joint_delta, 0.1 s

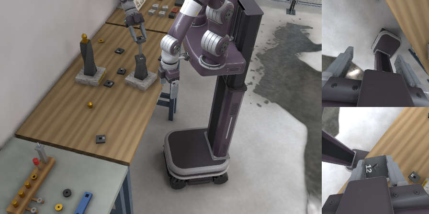R joints 5 26 13 106 -138 -63 34, 384 -84 303, -25 62 -75, 93 37 0, 48. L joints 35 2 17 120 0 40 -18, 302 358 322, 1 0 -100, 29 -96 0, 94. Torso joints 858. Base. Camera 496 1361 1224, -11 -70 -71, -99 14 2

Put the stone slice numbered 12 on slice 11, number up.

R502513509497511509481491 B500500500
